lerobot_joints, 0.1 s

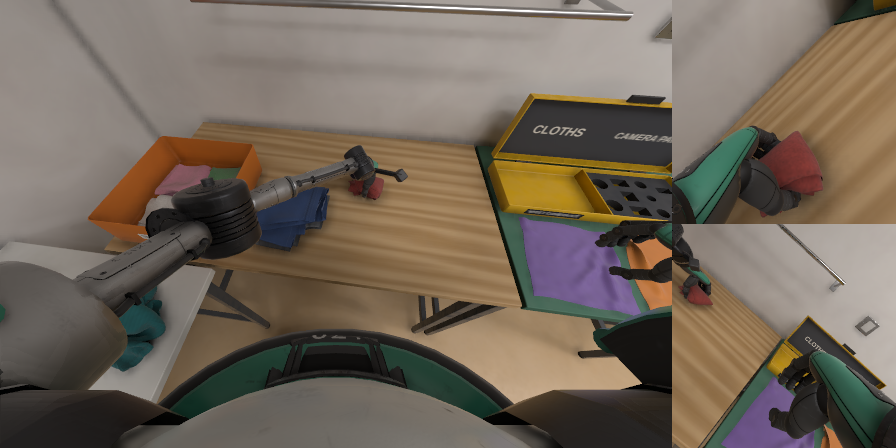R joints 35 137 -85 128 65 17 31, 265 -506 198, 25 0 -97, 97 -1 25, 35, tips 15 22 124, 21 72 126, 4 72 125, -12 72 122, -28 74 109. L joints 63 -6 -83 42 35 -43 45, 598 -103 16, 3 0 -100, -95 32 -3, 45, tips 15 -17 125, 21 -79 126, 4 -75 125, -13 -76 122, -27 -79 109. Torso joints 329. Base. Head 0 54. Camera 92 0 572, 54 0 -84, 0 -100 0
{"right_j1.pos": 35.2, "right_j2.pos": 137.0, "right_j3.pos": -84.8, "right_j4.pos": 128.2, "right_j5.pos": 64.8, "right_j6.pos": 17.2, "right_j7.pos": 30.5, "right_grip.pos": 36, "right_thumb_x.pos": 15.0, "right_thumb_y.pos": 21.8, "right_thumb_z.pos": 124.2, "right_index_x.pos": 20.7, "right_index_y.pos": 71.7, "right_index_z.pos": 125.7, "right_middle_x.pos": 4.0, "right_middle_y.pos": 71.6, "right_middle_z.pos": 125.1, "right_ring_x.pos": -12.2, "right_ring_y.pos": 72.0, "right_ring_z.pos": 121.9, "right_little_x.pos": -27.5, "right_little_y.pos": 74.4, "right_little_z.pos": 109.0, "left_j1.pos": 62.7, "left_j2.pos": -5.6, "left_j3.pos": -83.1, "left_j4.pos": 41.6, "left_j5.pos": 34.6, "left_j6.pos": -43.4, "left_j7.pos": 45.5, "left_grip.pos": 47, "left_thumb_x.pos": 14.9, "left_thumb_y.pos": -16.9, "left_thumb_z.pos": 124.8, "left_index_x.pos": 20.8, "left_index_y.pos": -78.5, "left_index_z.pos": 125.9, "left_middle_x.pos": 4.0, "left_middle_y.pos": -75.3, "left_middle_z.pos": 125.5, "left_ring_x.pos": -12.6, "left_ring_y.pos": -75.6, "left_ring_z.pos": 121.8, "left_little_x.pos": -27.3, "left_little_y.pos": -78.9, "left_little_z.pos": 109.1, "t1.pos": 328.9, "forward.pos": 0.0, "left.pos": 0.0, "turn_left.pos": 0.0, "pan.pos": 0.0, "tilt.pos": 54.3}

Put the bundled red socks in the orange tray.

{"right_j1.pos": 35.2, "right_j2.pos": 137.0, "right_j3.pos": -84.7, "right_j4.pos": 128.2, "right_j5.pos": 64.8, "right_j6.pos": 17.2, "right_j7.pos": 30.6, "right_grip.pos": 37, "right_thumb_x.pos": 15.0, "right_thumb_y.pos": 21.5, "right_thumb_z.pos": 124.1, "right_index_x.pos": 20.8, "right_index_y.pos": 71.6, "right_index_z.pos": 125.7, "right_middle_x.pos": 4.0, "right_middle_y.pos": 72.2, "right_middle_z.pos": 124.9, "right_ring_x.pos": -12.2, "right_ring_y.pos": 72.2, "right_ring_z.pos": 122.0, "right_little_x.pos": -28.1, "right_little_y.pos": 73.7, "right_little_z.pos": 109.4, "left_j1.pos": 62.6, "left_j2.pos": -5.6, "left_j3.pos": -83.1, "left_j4.pos": 41.4, "left_j5.pos": 34.5, "left_j6.pos": -43.2, "left_j7.pos": 45.6, "left_grip.pos": 41, "left_thumb_x.pos": 14.9, "left_thumb_y.pos": -19.9, "left_thumb_z.pos": 124.8, "left_index_x.pos": 20.8, "left_index_y.pos": -72.5, "left_index_z.pos": 125.9, "left_middle_x.pos": 4.0, "left_middle_y.pos": -72.9, "left_middle_z.pos": 125.5, "left_ring_x.pos": -12.6, "left_ring_y.pos": -73.3, "left_ring_z.pos": 121.8, "left_little_x.pos": -27.2, "left_little_y.pos": -75.9, "left_little_z.pos": 109.3, "t1.pos": 328.8, "forward.pos": 0.2, "left.pos": 0.1, "turn_left.pos": 0.0, "pan.pos": 0.0, "tilt.pos": 54.3}
